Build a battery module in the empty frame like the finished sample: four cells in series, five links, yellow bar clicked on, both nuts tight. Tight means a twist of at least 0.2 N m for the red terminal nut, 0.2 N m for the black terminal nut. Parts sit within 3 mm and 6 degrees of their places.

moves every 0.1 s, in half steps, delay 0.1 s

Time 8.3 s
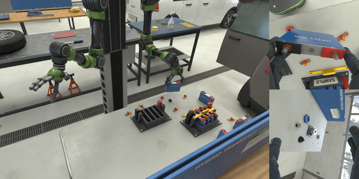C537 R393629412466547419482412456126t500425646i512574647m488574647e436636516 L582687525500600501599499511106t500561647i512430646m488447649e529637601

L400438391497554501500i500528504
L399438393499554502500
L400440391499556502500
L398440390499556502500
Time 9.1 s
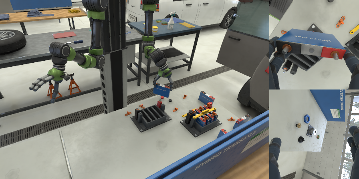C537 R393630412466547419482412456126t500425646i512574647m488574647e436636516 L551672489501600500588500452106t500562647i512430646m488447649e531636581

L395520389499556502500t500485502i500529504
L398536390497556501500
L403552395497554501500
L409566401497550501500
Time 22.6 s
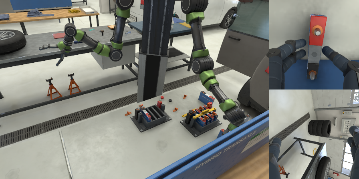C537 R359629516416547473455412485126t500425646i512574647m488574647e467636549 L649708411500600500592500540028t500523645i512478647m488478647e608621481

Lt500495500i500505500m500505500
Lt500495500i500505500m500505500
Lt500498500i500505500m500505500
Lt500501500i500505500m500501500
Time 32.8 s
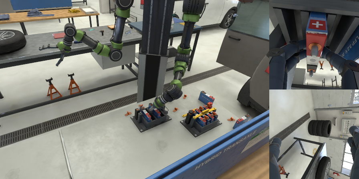C537 R359629516416547473455412485126t500425646i512574647m488574647e467636549 L540707468483591537412503453016t500517644i512483646m488483647e593637536

hold
L502498501t500491497i500508497m500508497
Lt500499500i500501500m500501500
L502496501t500501500i500498500m500499500
L502494501t500503500i500497500m500497500
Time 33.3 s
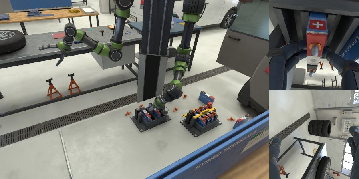C537 R359629516416547473455412485126t500425646i512574647m488574647e467636549 L540707468483591537412503453019t500518645i512482647m488482647e593637536

L501486503t500503500i500496500m500496500
L503476503t500503500
L506462500m500497500
L512448496499498497500t500504501i500497500m500496500
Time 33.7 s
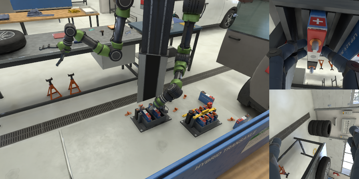C537 R359629516416547473455412485126t500425646i512574647m488574647e467636549 L541703468483591537412503453026t500521645i512478647m488478647e593637536

L533428483499490493500t500512501i500489500m500489500
L560412471498480488500t500520501i500481500m500481500
L594418457497470486500t500526500i500475500m500476500
L622436451497460481500t500528499i500472499m500473499
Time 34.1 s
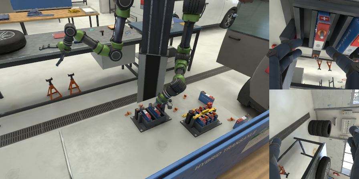C537 R359629516416547473455412485126t500425646i512574647m488574647e467636549 L548691464485593535416506446062t500540646i512461647m488461647e593637538

L643458453498454480500t500528499i500472499m500472499
L655472461496452479500t500525500i500474500m500474500
L660480474496450479500i500482499m500482499
L664482486496450479500t500509499
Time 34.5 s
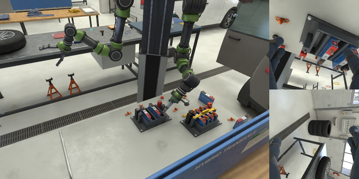C537 R359629516416547473455412485126t500425646i512574647m488574647e467636549 L571686457486595529434513426126t500572646i512428647m488428647e591637540

L664484501494448478500
L664484512494448478500t500501500i500499500m500499500
L663486529494446478500
L661488541493446480500
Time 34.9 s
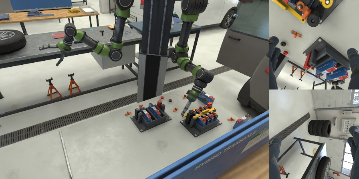C537 R359629516416547473455412485126t500425646i512574647m488574647e467636549 L596683458489597523459516410126t500575645i512426646m488426646e588636544

L656492556493444480500
L651496569492444482500
L645498584492442482500
L638502596492442484500
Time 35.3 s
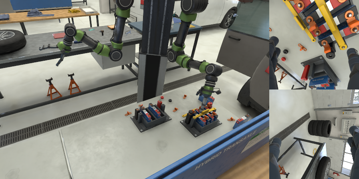C537 R359629516416547473455412485126t500425646i512574647m488574647e467636549 L620682467492598516490515402126t500575646i512426646m488426647e580635547

L626508609492442484500
L618516618491440485500
L603526627491440485500
L591534635490440487500
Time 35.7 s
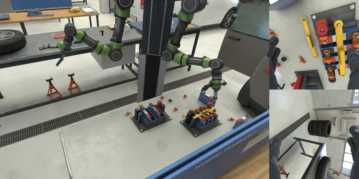C537 R359629516416547473455412485126t500425646i512574647m488574647e467636549 L639684484495600508522509403126t500575646i512426646m488426647e569633547

L576544640490440487500
L562550636489444489500
L543548615493454491500
L529542586494466493500
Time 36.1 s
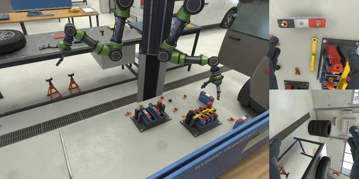C537 R359629516416547473455412485126t500425646i512574647m488574647e467636549 L650690505499600501551502414126t500575646i512426646m488426647e558631538

L515528552497478497500
L508516527
hold
hold
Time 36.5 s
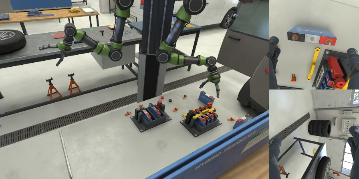C537 R359629516416547473455412485126t500425646i512574647m488574647e467636549 L651694511500600499559500419126t500575646i512426646m488426647e556630534

hold
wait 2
L502514501
L501530503
L501546503
